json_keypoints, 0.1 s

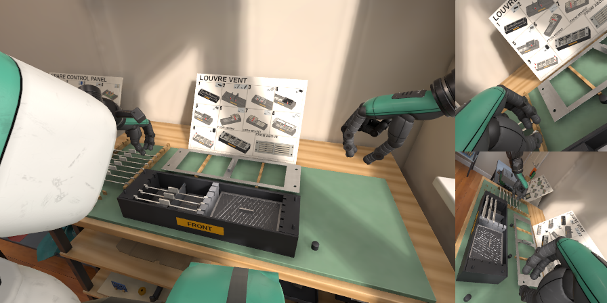R 427 -403 263, 11 15 -98, 53 82 19, 15, tips 15 32 124, 23 61 125, 6 62 125, -10 41 66, -21 39 60. L 598 116 134, 10 -1 -99, -98 17 -10, 11, tips 15 -34 124, 24 -60 125, 6 -60 125, -10 -40 66, -22 -39 59. Base. Camera 24 -216 499, 84 12 -52, 14 -99 -1
{"right": {"points": [413.4, -421.4, 381.0, 417.2, -417.6, 259.9, 435.8, -389.0, 266.4], "thumb": [15.4, 31.8, 124.1], "index": [23.3, 61.4, 125.0], "middle": [5.8, 61.7, 125.0], "ring": [-9.5, 40.6, 66.3], "little": [-20.9, 39.3, 59.5]}, "left": {"points": [586.1, 117.4, 253.3, 582.7, 118.8, 132.3, 613.4, 113.6, 135.5], "thumb": [14.7, -33.6, 124.3], "index": [23.6, -59.7, 125.1], "middle": [5.9, -60.3, 124.9], "ring": [-9.9, -39.9, 65.9], "little": [-21.7, -38.6, 59.5]}, "base": [0.0, 0.0, 0.000]}

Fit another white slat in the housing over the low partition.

{"right": {"points": [413.5, -421.4, 380.4, 417.1, -417.7, 259.2, 435.8, -389.0, 265.7], "thumb": [15.4, 31.5, 123.8], "middle": [5.8, 61.8, 125.0], "little": [-21.6, 39.4, 59.0]}, "left": {"points": [623.1, 156.5, 252.9, 619.9, 157.6, 131.9, 651.0, 152.4, 135.2], "thumb": [14.5, -33.8, 124.3], "index": [23.6, -60.1, 125.1], "middle": [6.0, -60.3, 124.9], "ring": [-9.9, -40.3, 65.5], "little": [-21.4, -38.6, 59.5]}}
